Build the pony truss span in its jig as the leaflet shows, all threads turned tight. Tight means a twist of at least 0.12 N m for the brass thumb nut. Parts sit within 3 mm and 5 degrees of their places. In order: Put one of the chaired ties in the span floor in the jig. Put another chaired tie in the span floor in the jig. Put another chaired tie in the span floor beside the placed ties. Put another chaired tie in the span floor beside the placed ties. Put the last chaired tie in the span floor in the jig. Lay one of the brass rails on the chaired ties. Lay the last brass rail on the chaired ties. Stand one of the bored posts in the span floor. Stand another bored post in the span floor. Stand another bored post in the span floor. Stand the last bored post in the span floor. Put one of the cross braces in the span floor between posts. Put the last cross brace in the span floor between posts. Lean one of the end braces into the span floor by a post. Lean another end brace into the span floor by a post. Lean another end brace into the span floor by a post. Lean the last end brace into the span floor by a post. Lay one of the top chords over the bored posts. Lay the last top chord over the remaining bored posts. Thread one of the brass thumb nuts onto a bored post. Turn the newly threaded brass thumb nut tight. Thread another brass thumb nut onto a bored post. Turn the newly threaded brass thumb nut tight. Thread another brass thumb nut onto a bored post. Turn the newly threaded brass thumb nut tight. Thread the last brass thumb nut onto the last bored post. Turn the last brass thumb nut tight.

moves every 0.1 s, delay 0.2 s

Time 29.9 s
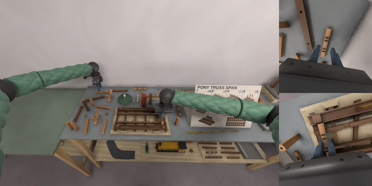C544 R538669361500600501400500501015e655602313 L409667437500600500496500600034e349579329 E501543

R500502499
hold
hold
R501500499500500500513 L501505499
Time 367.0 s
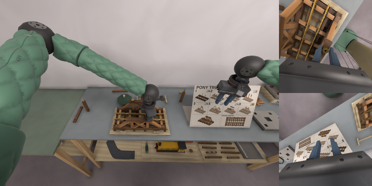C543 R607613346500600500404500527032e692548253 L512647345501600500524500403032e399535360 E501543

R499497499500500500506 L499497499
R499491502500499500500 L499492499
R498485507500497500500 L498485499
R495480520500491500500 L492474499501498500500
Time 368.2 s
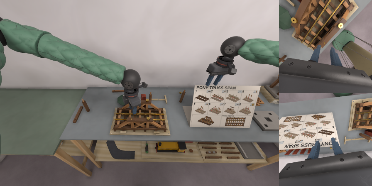C543 R603604380500600500402500479038e683537281 L484626346501600501549500413032e367522341 E501543

R494510546500481500500 L446489501500485501500e451503462
R493515546501481500500 L445492501500485500500e453505459
R493517546501481500500 L446492502500485500500
R493522546501480500500e471506545 L446492501500485501500
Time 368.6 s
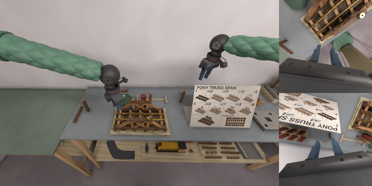C543 R601609400500600499412499453038e674536297 L462622346501600500567500426032e345522324 E501543

R493526545501481500500e469509545 L446493501500485501500
R494531544501482499500e468514544 L445493501500485500500
R494536540501483499500e468519542 L446493501500485500500
R495540535501484500500e469523538 L447494501500485500500e468529453
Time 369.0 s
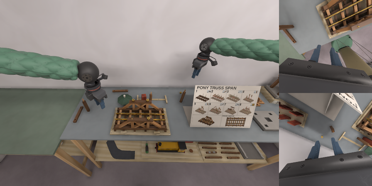C543 R599621419500600499428499430038e664539313 L439619347501600500582500443032e327527302 E501543

R496545531501486500500e470526535 L446494502500485501500
R497549525501490500500e472529531 L446495501500485501500
R498552519501492500500e474531527 L447494501500485501500
R500552511501495500500e478529522 L451493501500485500500
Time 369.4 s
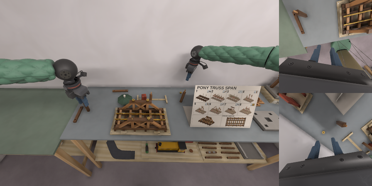C543 R597640433500600499444499417038e654548325 L417617348501600500593500463032e313538278 E501543

R501550506501497500500 L455492501500487500500
R501535502 L468492500500491501500
R502522499 L481493500500494501500
R501510499 L493495500
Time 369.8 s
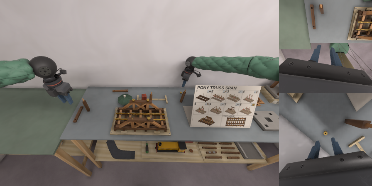C543 R597660437500600500449500414038e649557331 L398614349501600500598499480032e308546260 E501543

R501505499500500500500 L499497499
hold
hold
hold
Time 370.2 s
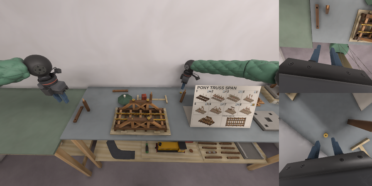C543 R597663438500600500449500414038e648559331 L396614349500600500598500483032e307547259 E501543

hold
hold
R503499498 L503497499
R504499498
hold
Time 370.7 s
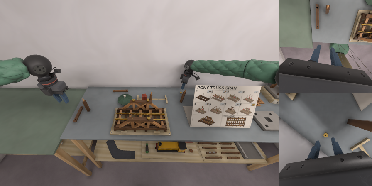C543 R597663437500600500449500414038e649559331 L396613349500600500598500483032e307546259 E501543

hold
hold
Re490498509
Re485487513
Re483479515 Le502497509
